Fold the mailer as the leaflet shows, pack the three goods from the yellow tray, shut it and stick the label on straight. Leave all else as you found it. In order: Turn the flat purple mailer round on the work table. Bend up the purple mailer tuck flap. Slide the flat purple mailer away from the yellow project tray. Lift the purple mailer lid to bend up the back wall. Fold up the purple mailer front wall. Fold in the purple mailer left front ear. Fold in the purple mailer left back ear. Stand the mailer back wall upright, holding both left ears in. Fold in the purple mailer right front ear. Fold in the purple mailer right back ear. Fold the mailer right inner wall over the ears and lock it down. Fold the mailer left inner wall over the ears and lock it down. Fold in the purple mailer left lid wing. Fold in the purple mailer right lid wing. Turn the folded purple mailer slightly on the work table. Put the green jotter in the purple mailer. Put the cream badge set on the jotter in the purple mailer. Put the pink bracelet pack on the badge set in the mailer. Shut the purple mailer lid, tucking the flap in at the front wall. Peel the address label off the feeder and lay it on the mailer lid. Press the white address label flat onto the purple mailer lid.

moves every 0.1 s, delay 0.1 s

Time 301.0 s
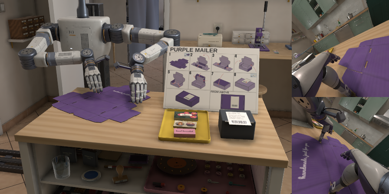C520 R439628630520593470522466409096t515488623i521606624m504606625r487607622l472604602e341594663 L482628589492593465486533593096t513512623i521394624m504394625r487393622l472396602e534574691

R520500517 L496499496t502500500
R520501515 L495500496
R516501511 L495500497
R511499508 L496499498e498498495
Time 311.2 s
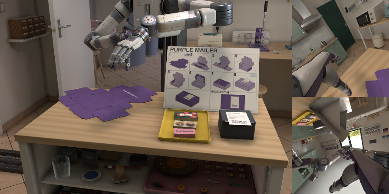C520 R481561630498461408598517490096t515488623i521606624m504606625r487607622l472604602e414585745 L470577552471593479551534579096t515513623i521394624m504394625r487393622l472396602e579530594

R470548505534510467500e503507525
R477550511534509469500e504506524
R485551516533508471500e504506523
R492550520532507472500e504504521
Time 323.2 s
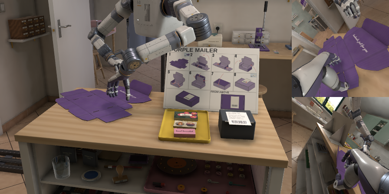C520 R463626671527590465554456428026t516518606i516575607m506544575r490540566l479539560e412582781 L465623587500600501570501429073t515497624i521409625m504409626r488408622l472407608e552545588

L476505457501499507500
R500501501 L477505457501499507500
L480504462501498505500
R500500500 L489503478
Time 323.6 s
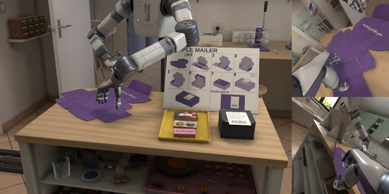C520 R461626670526590465552456427026t516518606i516575607m506544575r490540566l479539560e412582781 L456625569491600503571509431073t515497624i521409625m504409626r488408622l472407608e539552589

hold
L500500500499500501500
L501500500
hold
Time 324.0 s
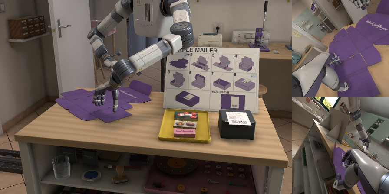C520 R461626670526590465552456427026t516518606i516575607m506544575r490540566l479539560e412582781 L455625567490599502572509431073t515497624i521409625m504409626r488408622l472407608e537552589

hold
hold
L499500500
hold
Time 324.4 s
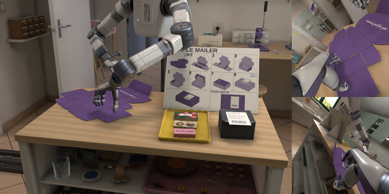C520 R461626670526590465552456427026t516518606i516575607m506544575r490540566l479539560e412582781 L455626567490599502572509431073t515497624i521409625m504409626r488408622l472407608e537552589

hold
L500500499
hold
hold
Lt508496501i500495499m500499500
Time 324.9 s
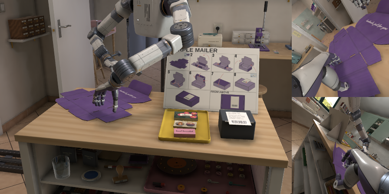C520 R461626670526590465552456427026t516518606i516575607m506544575r490540566l479539560e412582781 L455626567490599502572509431073t515497624i521409625m504409626r488408622l472407608e537552589

Lt535477498i501484497m500489500r500494500l500499499
Lt554451484i504463485m500467496r499483498l498495498
Lt546430466i505460479m500454488r497463488l493482490
Lt510424454i504468478m500459483r495457479l490475483
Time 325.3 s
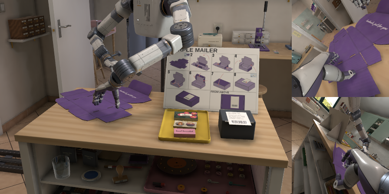C520 R461626670526590465552456427026t516518606i516575607m506544575r490540566l479539560e412582781 L455626567490599502572509431062t571452610i524374613m504376622r486389619l470402606e537552589

Lt487445464m500471481r496468480l491477482
Lt481471481i501493493m500487489l494485486
Lt490492496i501497496m500493493r499494494l497493493
Lt494497499l499497497
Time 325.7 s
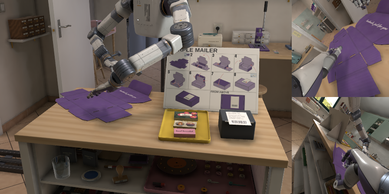C520 R461626670526590465552456427026t516518606i516575607m506544575r490540566l479539560e412582781 L455626567490599502572509431030t559398575i527358598m504349604r482356599l461379588e537552589

Ll499500500e497493498
Lm500499499l500500499e496488497
L500500500e495487496
Ll500501500e496488497
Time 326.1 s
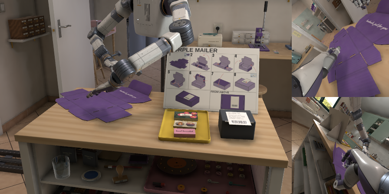C520 R461626670526590465552456427026t516518606i516575607m506544575r490540566l479539560e412581781 L455626567490599502572509431029t555396574i527357597m504347602r482355597l461380589e536548588

Ll499497496e495488497
Ll499496495e494488497
hold
hold
